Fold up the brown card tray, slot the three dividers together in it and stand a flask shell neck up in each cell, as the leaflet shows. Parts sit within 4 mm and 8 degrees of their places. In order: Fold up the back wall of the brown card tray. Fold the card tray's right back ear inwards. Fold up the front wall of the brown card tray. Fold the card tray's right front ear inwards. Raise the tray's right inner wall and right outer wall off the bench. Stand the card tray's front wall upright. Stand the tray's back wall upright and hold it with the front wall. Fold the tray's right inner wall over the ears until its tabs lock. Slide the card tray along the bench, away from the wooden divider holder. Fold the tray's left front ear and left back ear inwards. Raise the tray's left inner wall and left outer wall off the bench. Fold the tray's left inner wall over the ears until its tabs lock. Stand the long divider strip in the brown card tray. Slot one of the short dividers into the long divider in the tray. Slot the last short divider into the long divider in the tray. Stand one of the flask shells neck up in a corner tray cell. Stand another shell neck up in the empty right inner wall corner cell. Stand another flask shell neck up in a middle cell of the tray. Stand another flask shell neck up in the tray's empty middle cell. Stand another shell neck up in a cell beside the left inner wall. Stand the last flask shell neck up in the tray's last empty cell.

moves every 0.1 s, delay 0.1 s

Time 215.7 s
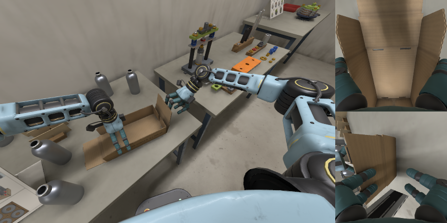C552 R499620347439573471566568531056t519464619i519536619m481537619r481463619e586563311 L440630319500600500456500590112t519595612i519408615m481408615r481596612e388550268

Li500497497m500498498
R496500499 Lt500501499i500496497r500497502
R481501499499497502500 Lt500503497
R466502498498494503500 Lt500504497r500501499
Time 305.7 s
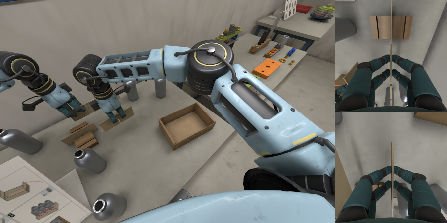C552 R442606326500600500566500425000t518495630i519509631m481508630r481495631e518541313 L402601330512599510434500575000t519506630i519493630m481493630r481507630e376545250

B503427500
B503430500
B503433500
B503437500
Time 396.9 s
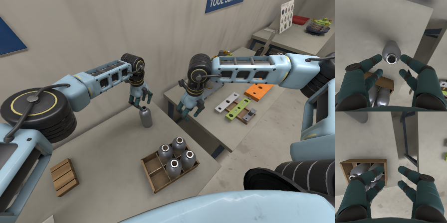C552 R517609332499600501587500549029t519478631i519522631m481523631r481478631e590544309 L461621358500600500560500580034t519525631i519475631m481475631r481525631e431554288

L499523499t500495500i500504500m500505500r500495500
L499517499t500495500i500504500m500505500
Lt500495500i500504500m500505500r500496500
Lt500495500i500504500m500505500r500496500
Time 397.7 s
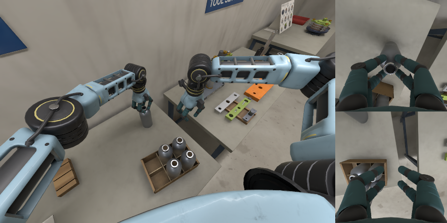C552 R517609332499600501587500549029t519478631i519522631m481523631r481478631e590544309 L461631359500600500560500580014t519514631i519484631m481485631r481516631e435559288

Lt500495500i500501500m500506500r500496500
Lt500495500i500498500m500506500r500496500
Lt500495500m500500499r500495500
Lm500499499r500495500
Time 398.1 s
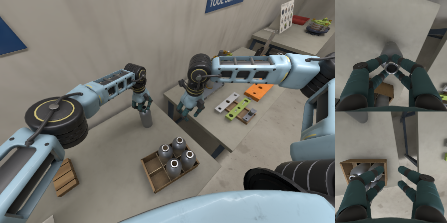C552 R517609332499600501587500549029t519478631i519522631m481523631r481478631e590544309 L461631359500600500560500580006t519508631i519486631m481490632r481512631e435559288

L499500497t500497498i500506498m500507497r500495498
L499500497t500496497i500510497m500511496r500494497
hold
Lm500510496r500494497
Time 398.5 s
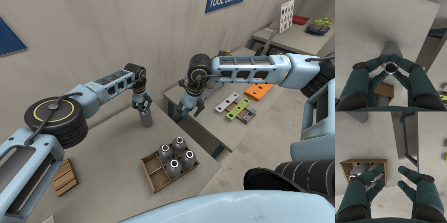C552 R517609332499600501587500549029t519478631i519522631m481523631r481478631e590544309 L461631358500600500560500580000t519505630i519489630m481492631r481508630e435559288

Lt499496498i500505498m500509496r500494497
Lt499495498i500506498m500510496r500493497
Lt499494497i500507497m500511495r500491496
Lt499493497i500508497m500512495r500490496
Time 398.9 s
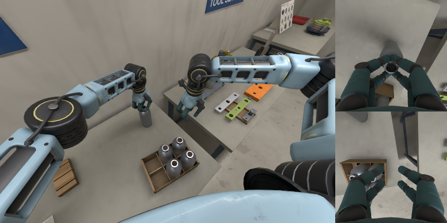C552 R517609332499600501587500549029t519478631i519522631m481523631r481478631e590544309 L461631358500600500560500580000t520504630i519491629m481494630r481507630e435559288

L499499497
Lt499493497i500509496m500513494r500490495
Lt499492497r500489495
Li500510496
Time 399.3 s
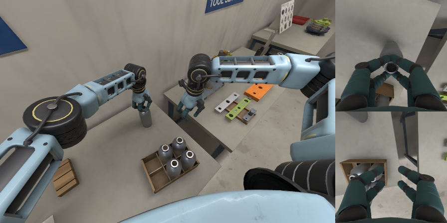C552 R517609332499600501587500549029t519478631i519522631m481523631r481478631e590544309 L461631358500600500560500580000t520504630i519492629m481495630r481507630e435559288

Lt499492496m500514493r500489494
L500497497t499492496i500511495r500488494
L500491497t499491496m500515493
L498480490
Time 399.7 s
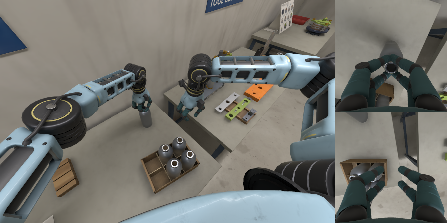C552 R517609332499600501587500549029t519478631i519522631m481523631r481478631e590544309 L462630358500600500560500580000t520503630i519492629m481495630r481507630e434559288

L496466475
L494459455i500512495r500487494
L494460438500500499500e435456483
L497466427e441461478
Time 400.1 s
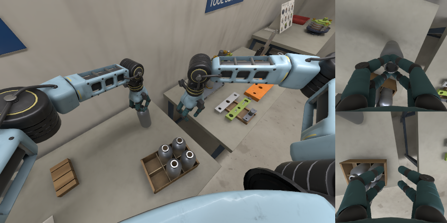C552 R517609332499600500587500549029t519478631i519522631m481523631r481478631e590544308 L461621350499600501560500580000t520503630i519492629m481496630r481507630e423551287

L501472422m500515492e451467476
L506474421e460474476
L511475422e470476478
L515475424e479477481
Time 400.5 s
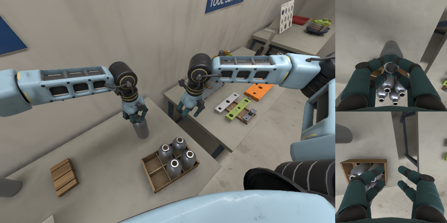C552 R517608333499600501587500549029t519478631i519522631m481523631r481478631e590544309 L462611327500600502560498580000t520503630i519492630m481496630r481507630e405539279

L520475425
L525475426
L530475428
L535475431
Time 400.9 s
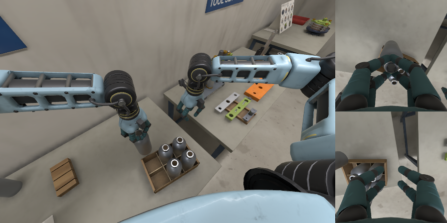C552 R517608333499600501587500549029t519478631i519522631m481523631r481478631e590544309 L468603303500600502560498580000t520503630i519492630m481496630r481507630e400531274

L539475434
L539480441
L532490453
L522498468
